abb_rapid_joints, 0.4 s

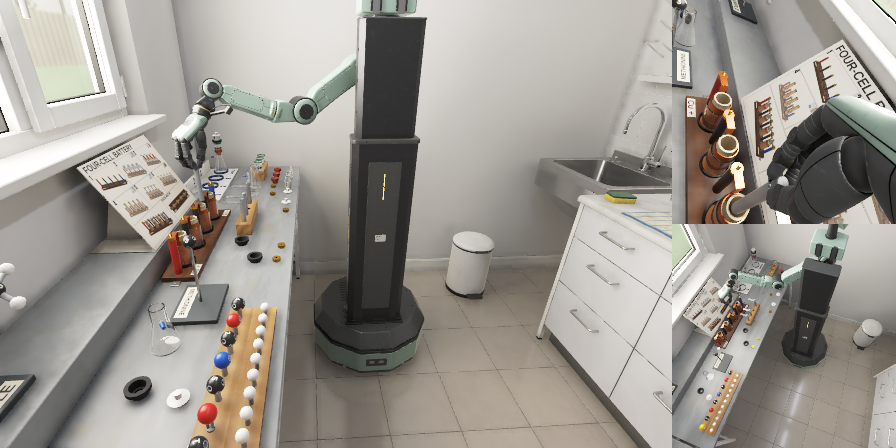R joints -110 50 61 17 -79 -28, -259 688 274, 1 -2 -100, -76 65 -2, 6, tips 20 43 148, 31 67 149, 8 69 150, -13 52 68. Torso joints 739. Base. Camera -1492 292 627, 90 -7 -44, -7 -100 1
MoveAbsJ [-110.5,50.0,60.6,17.4,-78.7,-27.6], vmax, fine, tool0;
g_MoveTo 5.5;
Set_thumb [19.8,43.1,148.1];
Set_index [30.7,66.6,149.3];
Set_middle [8.0,68.8,149.7];
Set_ring [-13.3,51.5,67.7];
Set_torso [739.3];
Set_base [0.0,0.0,0.0];

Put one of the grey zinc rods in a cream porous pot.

MoveAbsJ [-110.5,50.8,58.6,18.2,-77.3,-28.9], vmax, fine, tool0;
g_MoveTo 0.0;
Set_thumb [20.0,56.5,143.5];
Set_index [29.5,61.5,147.3];
Set_middle [7.6,61.0,145.9];
Set_ring [-13.3,50.7,68.2];
Set_base [0.2,0.0,0.0];
